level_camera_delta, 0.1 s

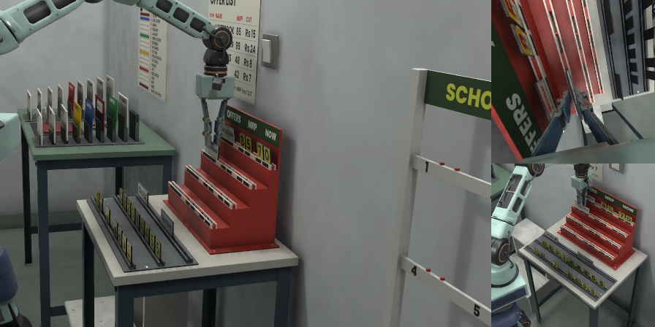R -73 382 1789, 0 100 0, -93 0 -37, 12. Base. Camera 572, 1 24 97, 100 -5 0

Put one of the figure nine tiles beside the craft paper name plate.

R498482496500500500500
